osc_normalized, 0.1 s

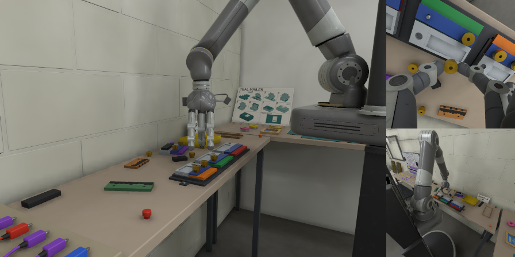R 427 256 892, -3 -2 -100, -60 80 0, 20, tips 0 -23 176, 30 111 167, 0 21 178, -30 111 167. Base. Camera -129 963 1085, 64 -75 -17, -76 -65 1

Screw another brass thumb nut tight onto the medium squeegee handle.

[-0.030, -0.073, -0.003, 0.017, 0.012, 0.256, 0.93, 0.000, 0.000, 0.000, 0.000, 0.000, 0.000, 0.000, 0.000, 0.000, 0.000, 0.000, 0.000, 0.000, 0.000, 0.000]
